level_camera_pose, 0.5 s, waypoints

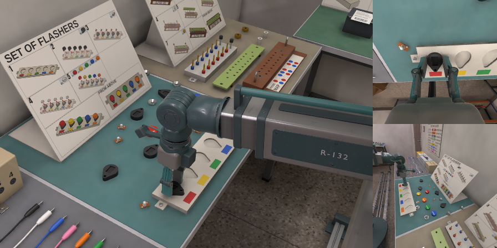R 15 739 674, 0 100 0, 51 0 86, 37. Camera 771, 4 63 77, 100 -6 0
R504685418500600500551500586037

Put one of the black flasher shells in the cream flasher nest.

R503685419500600500551500586050
